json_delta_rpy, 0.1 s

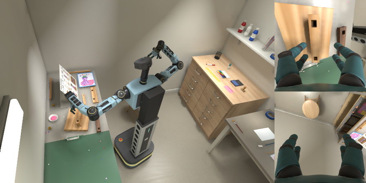R 322 -332 478, 36 1 -93, 0 100 1, 112, tips 19 -66 131, 19 66 131, -19 66 131, -19 -66 131. L 299 541 154, -14 -22 -97, -52 -81 26, 69, tips 19 43 131, 19 -43 131, -19 -43 131, -19 43 131. Base. Camera -835 875 1589, 52 -48 -70, -59 -80 12

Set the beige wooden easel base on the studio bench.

{"right": {"position": {"x": 0.3, "y": 0.2, "z": 0.0}}}
